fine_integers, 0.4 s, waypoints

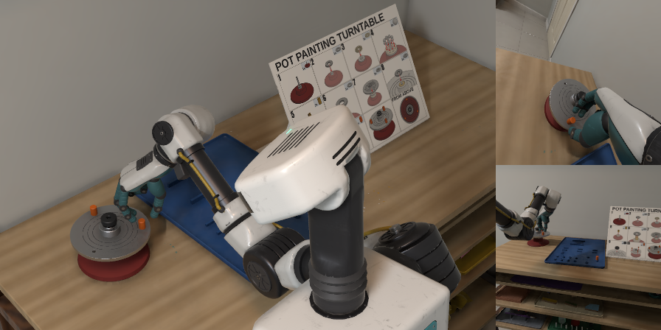R 655 -177 851, 0 0 -100, 64 77 0, 26, tips 15 26 124, 24 67 125, 6 67 125, -10 40 61, -22 40 55. Base. Camera -356 542 1930, 56 -56 -62, -71 -71 0
65501,-17694,85063,10714,29529,-30,2640,1503,2595,12426,2416,6743,12482,613,6726,12475,-996,4043,6106,-2186,4026,5482,0,0,0

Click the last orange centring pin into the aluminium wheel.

61516,-25442,87770,10589,29587,-24,2562,1505,2645,12426,2400,6758,12481,641,6644,12476,-993,4051,6368,-2162,3996,5836,-3,-2,1
